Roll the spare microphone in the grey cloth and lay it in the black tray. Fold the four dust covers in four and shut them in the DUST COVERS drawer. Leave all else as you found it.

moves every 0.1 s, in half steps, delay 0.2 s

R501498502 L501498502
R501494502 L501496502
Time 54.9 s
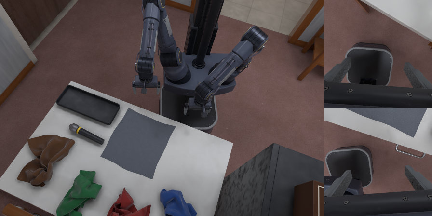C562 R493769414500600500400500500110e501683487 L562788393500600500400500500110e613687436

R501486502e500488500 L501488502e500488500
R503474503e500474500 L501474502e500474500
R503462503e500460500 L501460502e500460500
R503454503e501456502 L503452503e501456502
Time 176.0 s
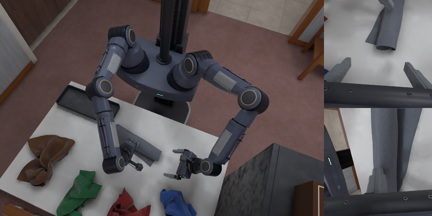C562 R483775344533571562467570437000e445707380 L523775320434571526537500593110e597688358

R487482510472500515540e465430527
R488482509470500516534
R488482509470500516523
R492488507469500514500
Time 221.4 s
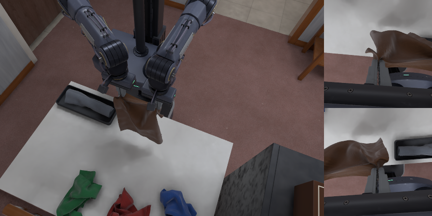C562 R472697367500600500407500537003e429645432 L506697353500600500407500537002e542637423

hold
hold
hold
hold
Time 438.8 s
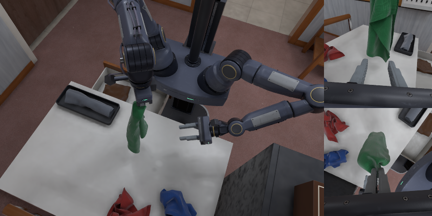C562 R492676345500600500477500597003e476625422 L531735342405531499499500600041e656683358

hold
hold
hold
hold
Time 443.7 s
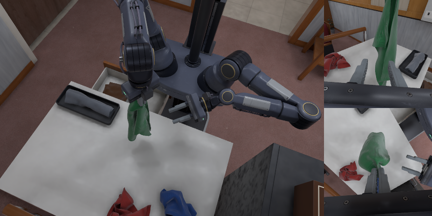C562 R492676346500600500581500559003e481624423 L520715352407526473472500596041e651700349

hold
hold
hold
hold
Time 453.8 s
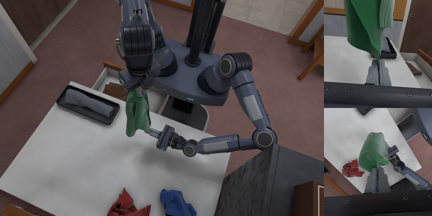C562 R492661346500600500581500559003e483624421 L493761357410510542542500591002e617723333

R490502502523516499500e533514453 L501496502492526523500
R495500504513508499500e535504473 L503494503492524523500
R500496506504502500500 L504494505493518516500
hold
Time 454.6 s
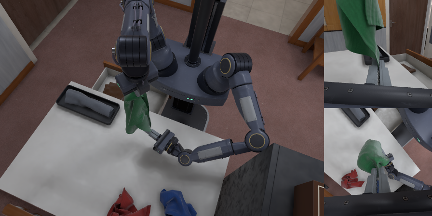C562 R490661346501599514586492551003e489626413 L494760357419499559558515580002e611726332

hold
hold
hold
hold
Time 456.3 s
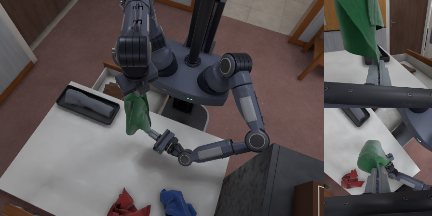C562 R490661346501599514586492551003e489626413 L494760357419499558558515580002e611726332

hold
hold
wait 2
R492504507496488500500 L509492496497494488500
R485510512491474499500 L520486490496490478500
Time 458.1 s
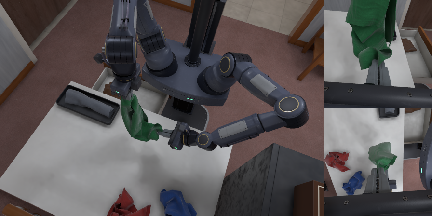C562 R480677351500600500532500595003e478623429 L511741345424555535541499591002e617663340

R484552508498464501500 L534436476486496471500e469396574
R487552505498464501500 L532434477486496471500
R491554506500464500500 L529432480486496471500
R497556503500462500500 L522428480488496468500
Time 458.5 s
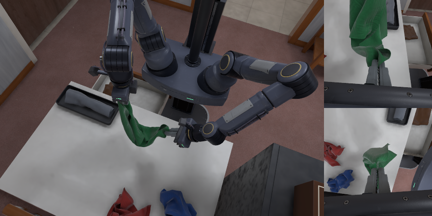C562 R477688352500600500506500600003e476623430 L518729340436572527539500592002e612641356

R503562501500462500500 L519424482488498468500
R507566497500464500500 L515424483488500470500
R516574496500464500500 L513416484488500470500
R521576494500464500500 L511414485488500468500
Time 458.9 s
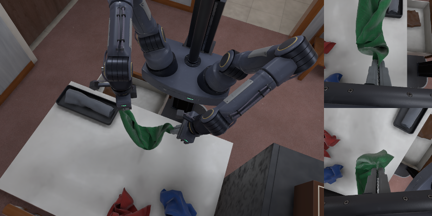C562 R477700351500600500480500598003e475623428 L522714336453586519537500593002e608631368

R517562495498464501500 L510418487488500468500
R514546497500464500517 L509422490488500470500
R508526499500464500500 L506430493490500476500
R504514500500464500537 L501436497492500480500
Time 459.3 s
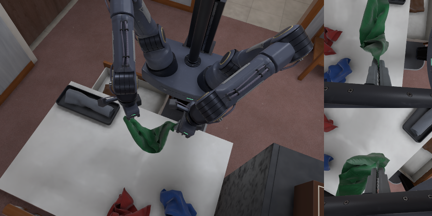C562 R480714350500600500456500590003e474625423 L525697333473596511537500593002e603627372

R501506502497464499500 L500444500493500483500
R501504504498464501500 L499448503494500485500
R498500505496464501500 L499452503495500487500
R493498505494464502500 L499454503496502491500
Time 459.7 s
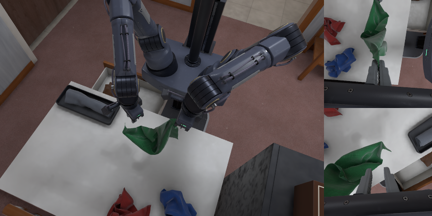C562 R481716350500600500434500575038e473626422 L525685332485599506537500593002e599627373

R488496507493464503500 L499456503497500493500
R483496511493464505500 L501458502497500493500
R478492515493464505500 L501460502497500493500
R473492519493464505500 L501462502497500493500
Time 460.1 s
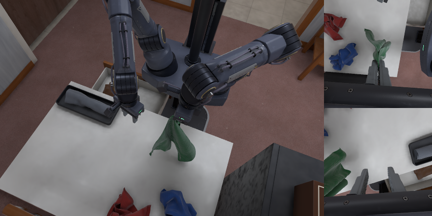C562 R478716351498600495417501556040e471625425 L524676332492600503537500593002e595627373

R470490522493466505500 L500464504497500493500
R465490525493464505500 L501466502497500493500
R459486527493464503500 L503468501497500493500
R461486526494466502500 L503474501498500494500
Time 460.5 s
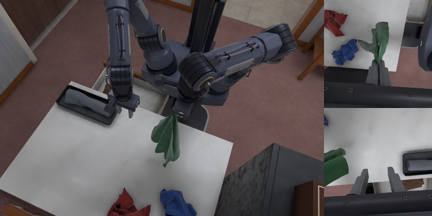C562 R472714355497599489405501533040e469624433 L524668332497600501537500593002e591627372

R475488518496478501500 L501484504499500496500
hold
L503498501
hold
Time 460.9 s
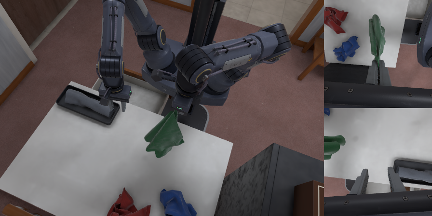C562 R466712359498599486401501517040e468624439 L524665333500600500537500593002e589627372

hold
hold
L503498503
R503498501
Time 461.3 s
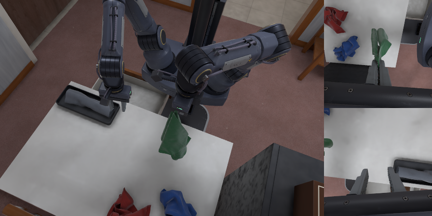C562 R466712358498599486401500517040e468624439 L524665332500600500537500593002e589627372

hold
hold
hold
hold
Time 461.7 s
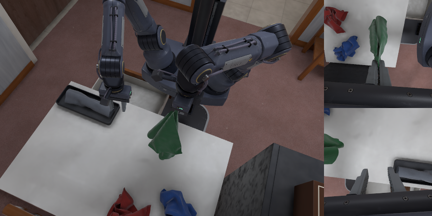C562 R466712358498599486401500517040e468624439 L525665332500600500537500593002e589627372

hold
hold
hold
hold
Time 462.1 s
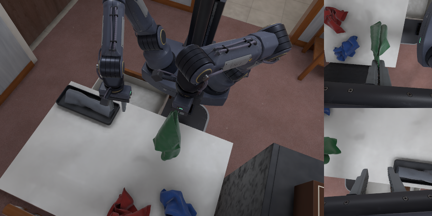C562 R466712358498599486401500517040e468624439 L525665332500600500537500593002e589627372

hold
hold
hold
hold
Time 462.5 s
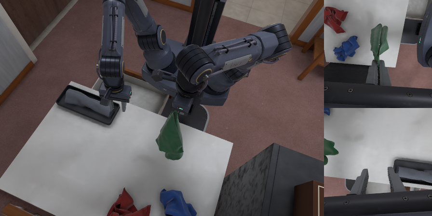C562 R466712358498599486401500517040e468624439 L525665332500600500537500593002e589627372

hold
hold
hold
hold
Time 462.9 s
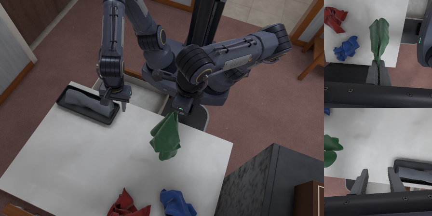C562 R466712358498599486401500517040e468624439 L525665332500600500537500593002e589627372

hold
hold
hold
hold
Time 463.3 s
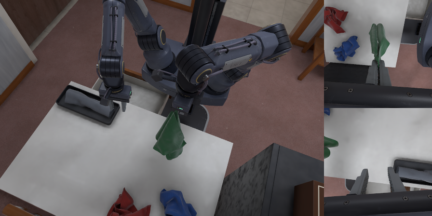C562 R466712358498599486401500517040e468624439 L525665332500600500537500593002e589627372

hold
hold
hold
hold
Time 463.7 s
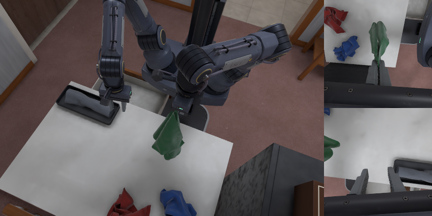C562 R466712358498599486401500517040e468624439 L525665332500600500537500593002e589627372

hold
hold
hold
hold
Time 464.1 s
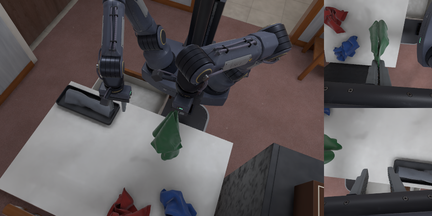C562 R466712358498599486401500517040e468624439 L525665332500600500537500593002e589627372

hold
hold
hold
hold
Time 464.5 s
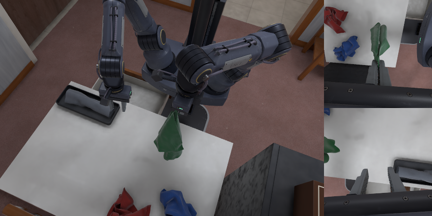C562 R466712358498599486401500517040e468624439 L525665332500600500537500593002e589627372

hold
hold
hold
hold
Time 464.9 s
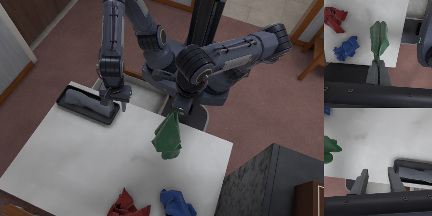C562 R466712358498599486401500517040e468624439 L525665332500600500537500593002e589627372

hold
hold
hold
hold
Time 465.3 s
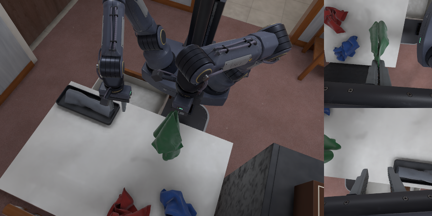C562 R466712358498599486401500517040e468624439 L525665332500600500537500593002e589627372

hold
hold
hold
hold
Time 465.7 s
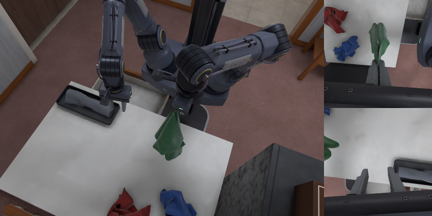C562 R466712358498599486401500517040e468624439 L525665332500600500537500593002e589627372

hold
hold
hold
hold
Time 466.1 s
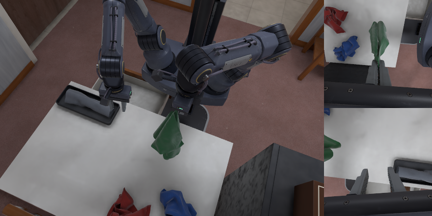C562 R466712358498599486401500517040e468624439 L525665332500600500537500593002e589627372

hold
hold
hold
hold
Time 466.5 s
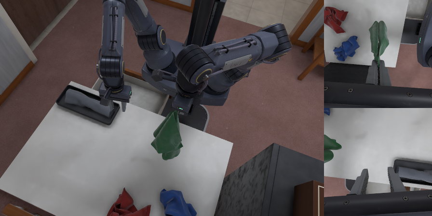C562 R466712358498599486401500517040e468624439 L525665332500600500537500593002e589627372

hold
hold
hold
hold
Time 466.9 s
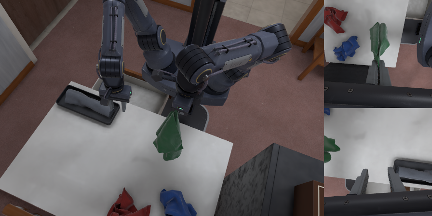C562 R466712358498599486401500517040e468624439 L525665332500600500537500593002e589627372

hold
hold
hold
hold
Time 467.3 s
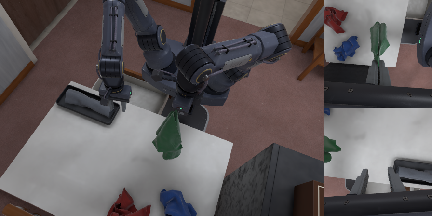C562 R466712358498599486401500517040e468624439 L525665332500600500537500593002e589627372

hold
hold
hold
hold
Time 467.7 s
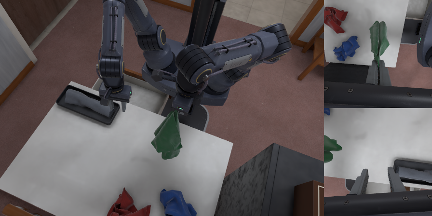C562 R466712358498599486401500517040e468624439 L525665332500600500537500593002e589627372

hold
hold
hold
hold
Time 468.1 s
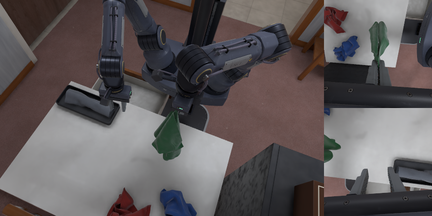C562 R466712358498599486401500517040e468624439 L525665332500600500537500593002e589627372

hold
hold
hold
hold
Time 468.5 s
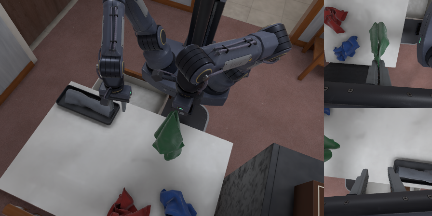C562 R466712358498599486401500517040e468624439 L525665332500600500537500593002e589627372

hold
hold
hold
hold
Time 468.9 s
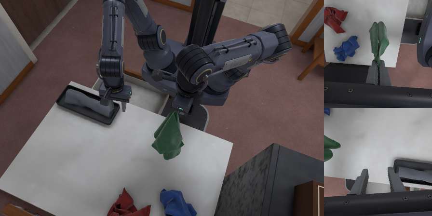C562 R466712358498599486401500517040e468624439 L525665332500600500537500593002e589627372

hold
hold
hold
hold
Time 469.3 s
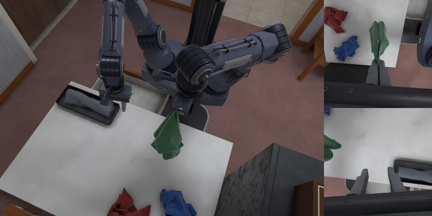C562 R466712358498599486401500517040e468624439 L525665332500600500537500593002e589627372

hold
hold
hold
hold
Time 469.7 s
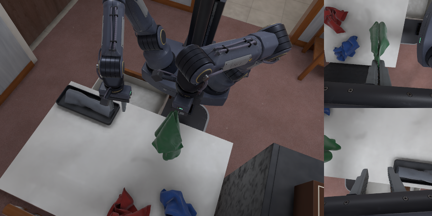C562 R466712358498599486401500517040e468624439 L525665332500600500537500593002e589627372

hold
R495504498493488498500 L498500507500514500500
R489508494486478497500 L494502513500528500500
R485510495483474496500 L491502514500536500500
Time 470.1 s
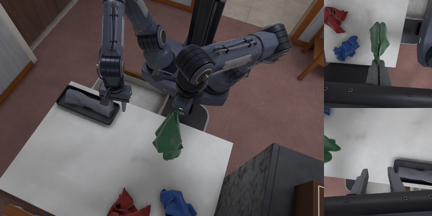C562 R466712358499599485401501514040e468624439 L524665333500600500540500591002e589627372

R487510494483472496500 L491502514500536500500
R488510492485472495500 L491502514500536500500
R488510492485472495500 L491504516500538500500
R491510493485472495500 L491504516500538500500
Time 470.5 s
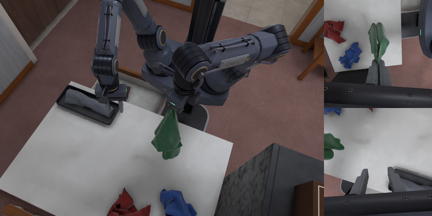C562 R463715356506596474400505495040e467624442 L522665335500600500562500579002e589627372

R491510495483472496500 L491502516500536500500
R493510494483472496500 L491502516500536500500
R493510494485472495500 L491502514500536500500
R495510493485474495500 L492502514501536502500
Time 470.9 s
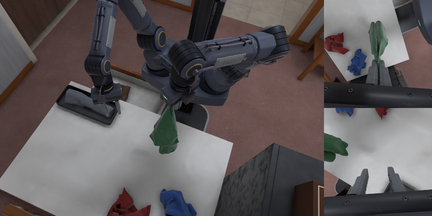C562 R461717355515593466404506474040e464625442 L520666338501600500581500559002e588627371

R494510491483474494500 L492502514501536502500
R498510494484472493500 L493502516498536501500
R498510494485472495500 L491502516498538501500
R498510494483472496500 L491502514500538500500
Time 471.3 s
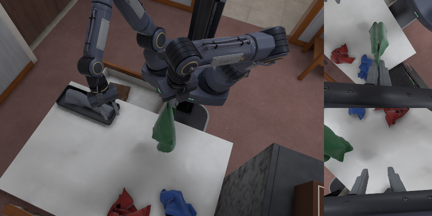C562 R460720353526588460411507456040e460627441 L518667341500600500593500537002e588628371

R500512494483472496500 L492502514500536500500
R500512496485472495500 L493502516500536500500
R502510495485472495500 L493502516500536500500
R500510496483472496500 L491502516500536500500
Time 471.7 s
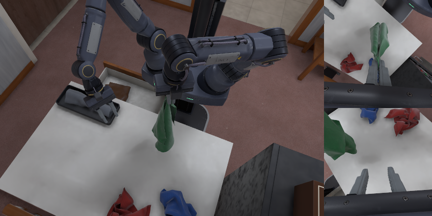C562 R459722351538582457421504438040e455630439 L516668344500600500599500511002e587628370

R503512497484472493500 L491502514500536500500
R506512498489472487500 L491502516500538500500
R507510497493474481500 L492502514500536500500
R508510499494474479500 L492502514500536500500
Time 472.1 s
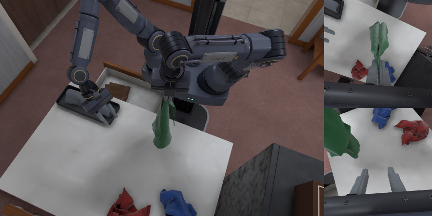C562 R459725350551575458436501424040e448636437 L514668346500600500599500485002e586629369

R509510501494474479500 L493502516500536500500
R510510498496474478500 L493502516500536500500
R512510497496472478500 L493502516500538500500
R512512497496472478500 L492502514500536500500
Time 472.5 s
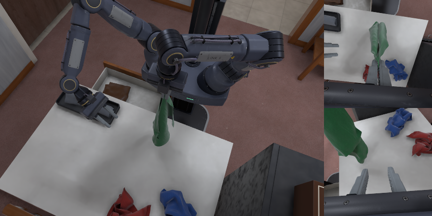C562 R461727350568565467451506413040e439644431 L511669349500600500592500460002e585629368

R513510499494474479500 L493502516500536500500
R513510499496474478500 L493502516500538500500
R513510499496474478500 L493502516501536502500
R514512499496472478500 L492502514501536502500
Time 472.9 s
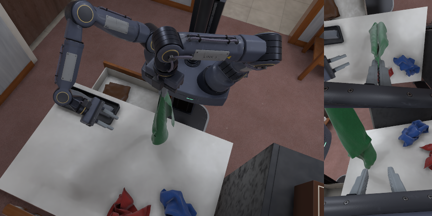C562 R462730349583552479470509405040e433656424 L509670352500600499578499438002e584630367

R514510499494472479500 L492502514500536500500
R517510500494472479500 L491502516500538500500
R517510500496474478500 L491502516500538500500
R517512500496474478500 L493502516500536500500
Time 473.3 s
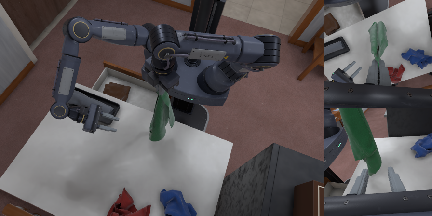C562 R465732349592538495491509401040e428668416 L507671354500600500559500420002e582631366

R514512499496474478500 L494502513500536500500
R517512500494472479500 L493500516500536500500
R517510500494472479500 L493500516500536500500
R519510499496472478500 L493502516500536500500e486514486
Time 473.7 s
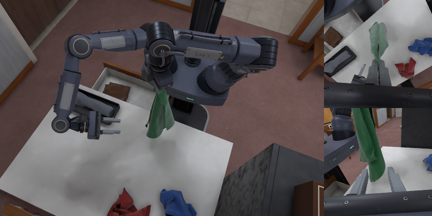C562 R467735348597523512511505401040e428682407 L505671357500600500537500407002e581632365

R517510500496476480500 L492502514500534500500e485524472
R513508499497484488500 L497500508500522500500e488520475
hold
R503498503
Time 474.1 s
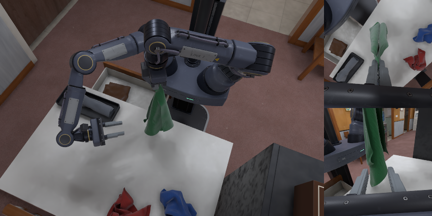C562 R470737348595511528528500404040e431693399 L503672359500600500515500401002e578635361

hold
L503500501
hold
hold
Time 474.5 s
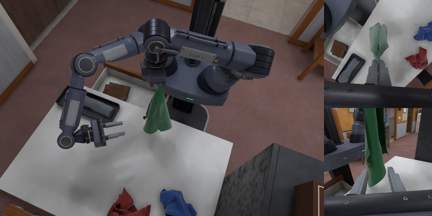C562 R470737348595511528528500404040e431693399 L503672360500600500515500401002e578635361

R504498499 L504500500
hold
hold
hold
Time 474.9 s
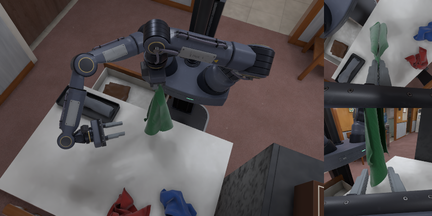C562 R470737348595511528528500404040e431693398 L503672359500600500515500401002e578635361

hold
hold
hold
hold
